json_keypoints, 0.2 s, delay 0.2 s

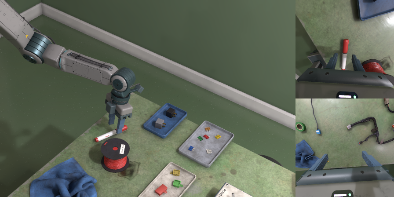R 724 -239 265, 0 0 -100, 0 -100 0, 110. L 546 466 40, -5 -14 -99, 94 -35 0, 46. Camera 1362 -578 1314, -41 64 -65, 82 58 5
{"right": {"points": [724.7, -238.9, 384.7, 724.5, -174.2, 264.5, 724.4, -304.2, 264.8]}, "left": {"points": [551.7, 482.8, 159.0, 576.4, 454.5, 40.3, 514.7, 477.6, 40.2]}}

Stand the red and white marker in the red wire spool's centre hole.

{"right": {"points": [724.5, -238.8, 384.7, 724.4, -174.0, 264.6, 724.3, -304.0, 264.8]}, "left": {"points": [572.7, 537.7, 153.7, 584.7, 475.1, 46.9, 523.0, 498.2, 46.7]}}
